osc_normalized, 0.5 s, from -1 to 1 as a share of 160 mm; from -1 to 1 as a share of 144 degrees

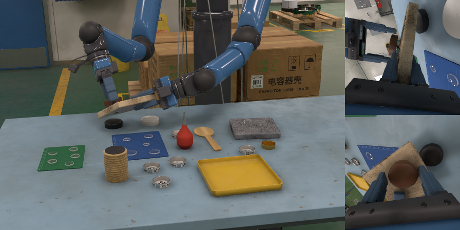R 556 -325 905, 36 31 -88, -85 -27 -44, 69. L 562 -248 894, 13 -95 -28, 36 31 -88, 23. Base. Camera 2040 -29 1372, -94 -7 -33, -6 100 -3

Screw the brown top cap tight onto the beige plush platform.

[0.001, 0.000, -0.003, -0.099, -0.082, 0.239, -0.46, 0.000, 0.000, 0.000, 0.000, 0.000, 0.000, 1.00, 0.000, 0.000, 0.000]
